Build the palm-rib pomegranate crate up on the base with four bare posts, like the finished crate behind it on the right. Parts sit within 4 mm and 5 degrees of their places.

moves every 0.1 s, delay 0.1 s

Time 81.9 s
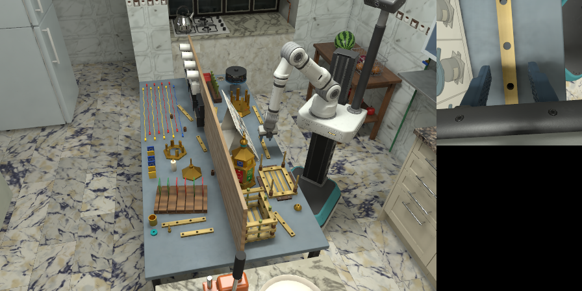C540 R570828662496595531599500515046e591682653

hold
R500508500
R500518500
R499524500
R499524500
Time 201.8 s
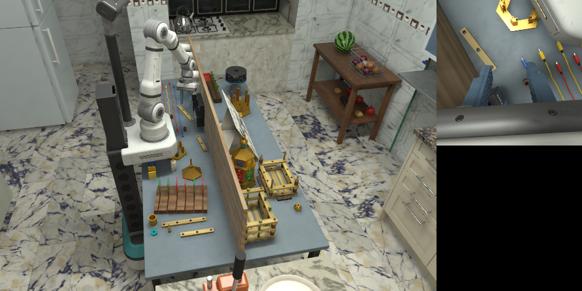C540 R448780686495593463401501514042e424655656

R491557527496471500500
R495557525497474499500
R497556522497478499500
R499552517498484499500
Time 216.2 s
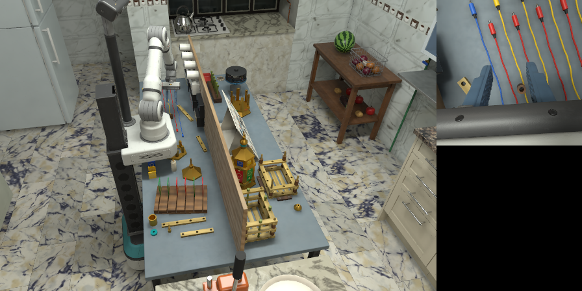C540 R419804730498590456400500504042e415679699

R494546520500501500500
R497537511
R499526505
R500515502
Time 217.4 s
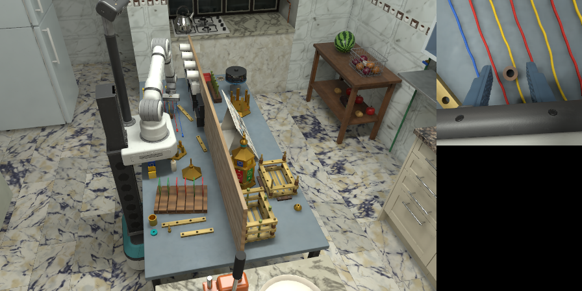C540 R416832740497589455400500506042e415701716

R500519499
R500513500
R500506500
hold
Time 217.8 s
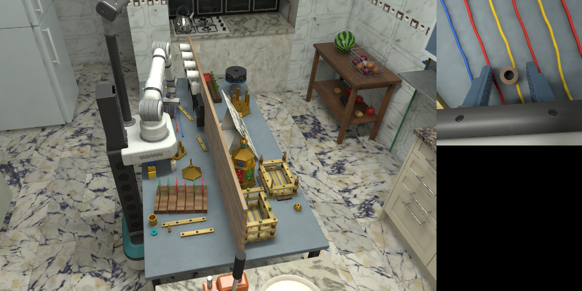C540 R415839740497589455400500506042e415707719

R500500500
R500500500500501500470
hold
R500499500500500500500
hold
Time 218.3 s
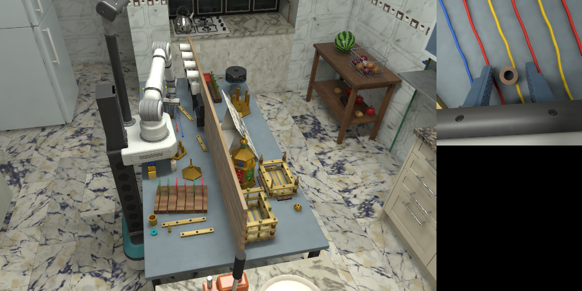C540 R415839740497589455400500507036e415708719

R500500500
hold
hold
hold
R500500500500500500490
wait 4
R500488500
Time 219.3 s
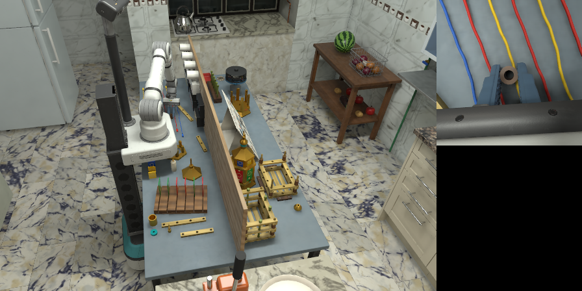C540 R415839740497589455400500506019e415707719

R501475499
R502459494501501500500
R503448487502503500500
R507444477502505500500
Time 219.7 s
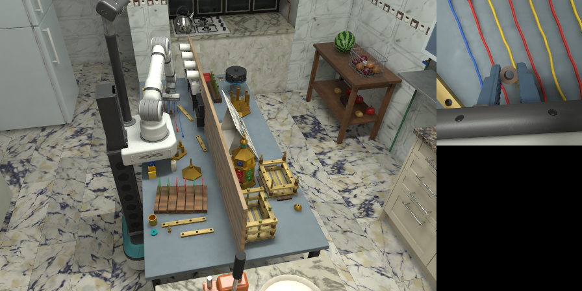C540 R416826738497590456400500507019e415699715

R510446468502507500500
R514450463502510499500
R517453460502512499500
R521456458502515500500
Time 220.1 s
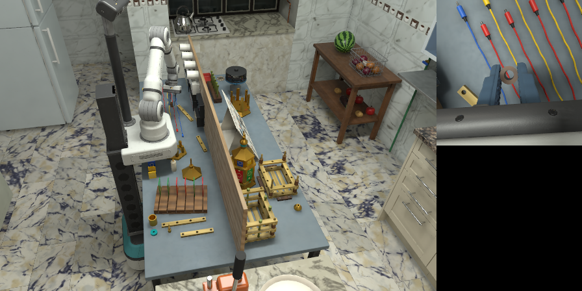C540 R421804724492592461402500520019e418677697

R524459458501517500500
R528460459500519500500
R530461461499521500500
R533461462498522500500
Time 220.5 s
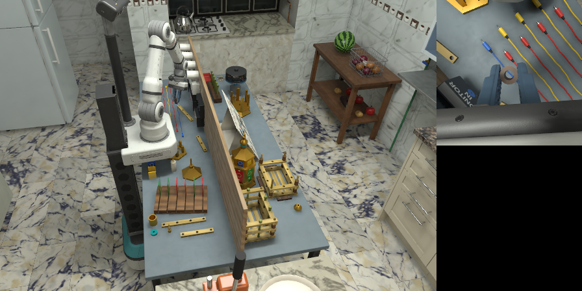C540 R432786707482592466411499545019e423662674

R535461463498522500500
R535461464498522500500
R534461463498522501500
R534461463498522501500
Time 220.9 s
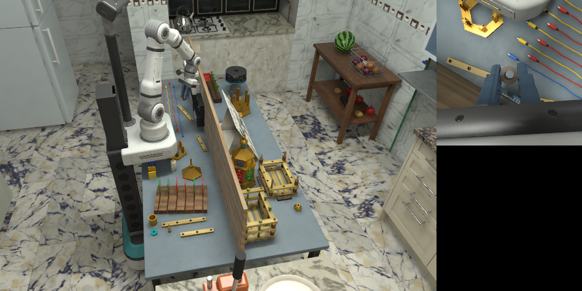C540 R446769691471592472430500571019e425654653

R535461464498522501500
R536462464499522501500
R537464463499523501500
R539468462498523501500
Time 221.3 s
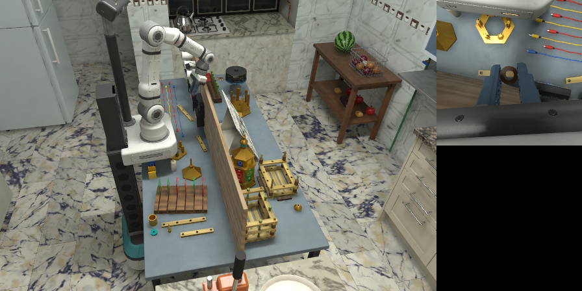C540 R461753675462591483457499590019e421651639

R542473461498524501500
R545479460499525501500
R548486459499525501500
R550493459499525501500
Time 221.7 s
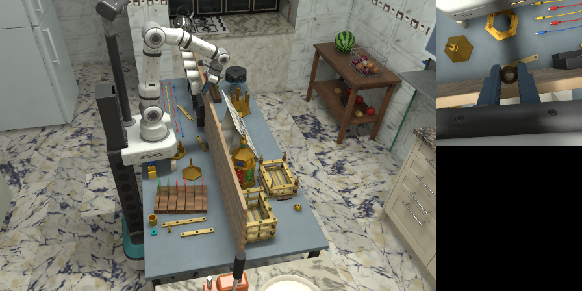C540 R479742658457590497492499600019e423651634

R551500460499525501500
R552506461500525500500
R553510462500525500500
R553514462499525500500
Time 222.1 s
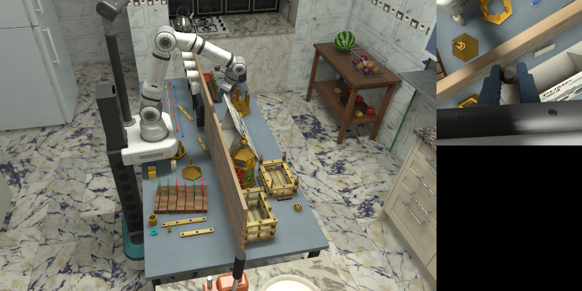C540 R500742642457589513529499596019e438654630

R553518463499524500500
R552521463500524500500
R551523462500524499500
R550524461500524499500
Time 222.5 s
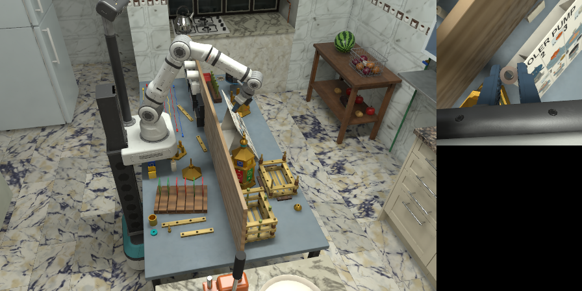C540 R522749626464589528561500579019e456662623

R548525460499524500500
R546527457499525500500
R543527455500525499500
R540527453500526499500
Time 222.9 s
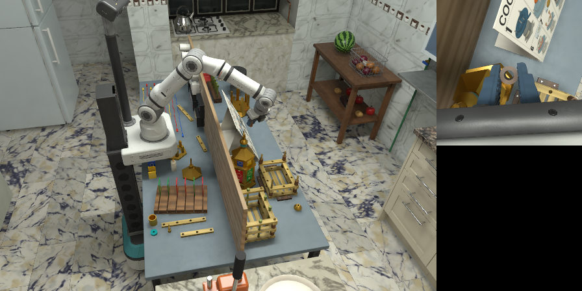C540 R542759609476589538585501553019e471673612

R537528451500527500500
R534530449500527500500
R531530447500528500500
R527532446499528499500
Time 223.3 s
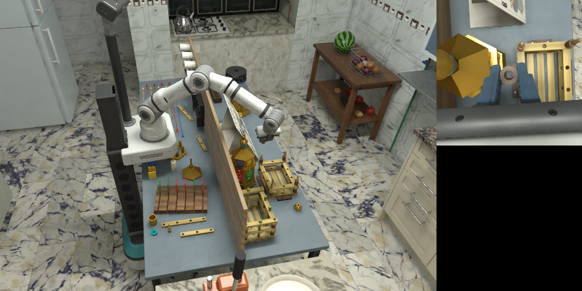C540 R557771589492589545599501517019e481686598

R524535447499527499500
R520539452500525500500
R516543459500522500500
R511543471499515499500
